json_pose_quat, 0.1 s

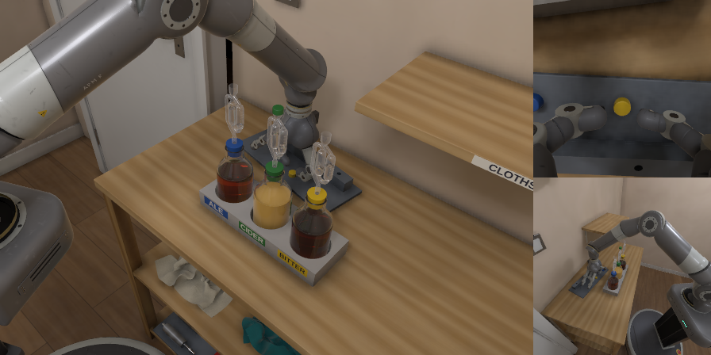R 591 -387 31, 0 0 -100, 58 82 0, 31, tips 0 -29 158, 30 125 157, 0 26 160, -30 124 157. Base. Camera -238 -528 754, 72 18 -67, 27 -96 3
{"arm": {"position": [0.591, -0.387, 0.031], "rotation": [0.000, 0.304, 0.953, -0.001], "gripper": 0.031, "thumb": [0.000, -0.029, 0.158], "index": [0.030, 0.125, 0.157], "middle": [0.000, 0.026, 0.160], "ring": [-0.030, 0.124, 0.157]}, "base": [0.000, 0.000, 0.000]}

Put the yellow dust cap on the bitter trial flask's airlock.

{"arm": {"position": [0.591, -0.386, 0.019], "rotation": [0.001, 0.304, 0.953, -0.002], "thumb": [0.000, -0.029, 0.157]}}
